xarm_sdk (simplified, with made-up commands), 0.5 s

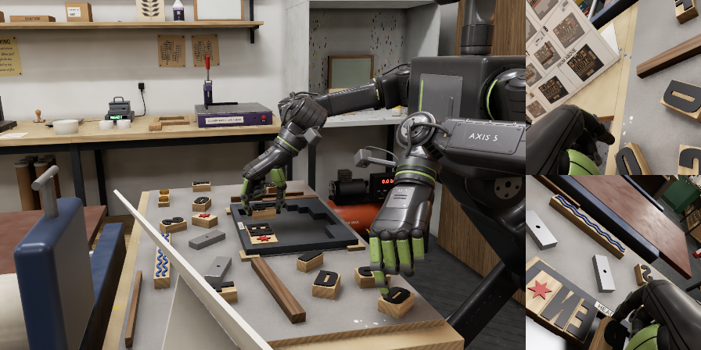R 494 -1 64, 0 1 -100, 100 -1 0, 30, tips 15 15 124, 15 76 125, 6 45 63, -10 43 56, -22 42 51. L 354 342 60, -11 13 -98, -80 -60 1, 40, tips 15 -9 124, 15 -85 125, 6 -43 74, -10 -40 66, -21 -39 60. Base. Camera 657 906 386, -17 -95 -26, -98 18 -2
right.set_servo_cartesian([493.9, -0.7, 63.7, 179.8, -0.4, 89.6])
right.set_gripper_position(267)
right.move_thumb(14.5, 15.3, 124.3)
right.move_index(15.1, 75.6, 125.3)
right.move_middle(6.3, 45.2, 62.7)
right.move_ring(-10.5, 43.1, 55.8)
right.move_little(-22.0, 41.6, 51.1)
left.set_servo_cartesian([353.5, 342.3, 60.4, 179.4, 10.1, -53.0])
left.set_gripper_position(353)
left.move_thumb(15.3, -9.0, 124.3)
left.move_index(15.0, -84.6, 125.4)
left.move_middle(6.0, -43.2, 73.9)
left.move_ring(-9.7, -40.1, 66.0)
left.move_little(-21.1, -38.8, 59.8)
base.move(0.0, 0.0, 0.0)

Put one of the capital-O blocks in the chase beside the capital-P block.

right.set_servo_cartesian([494.9, -1.7, 45.8, 179.4, -0.8, 89.2])
right.set_gripper_position(132)
right.move_thumb(16.6, 30.2, 122.3)
right.move_index(16.1, 61.1, 123.2)
right.move_middle(6.3, 44.4, 62.5)
right.move_ring(-10.7, 43.5, 55.5)
right.move_little(-21.4, 40.9, 51.2)
left.set_servo_cartesian([356.0, 343.0, 44.6, 179.3, 10.1, -52.6])
left.set_gripper_position(350)
left.move_thumb(15.2, -9.1, 124.3)
left.move_index(15.0, -84.1, 125.4)
left.move_middle(6.0, -43.2, 73.8)
left.move_ring(-9.7, -40.2, 65.9)
left.move_little(-20.8, -38.7, 59.9)
base.move(0.0, -0.1, 0.0)
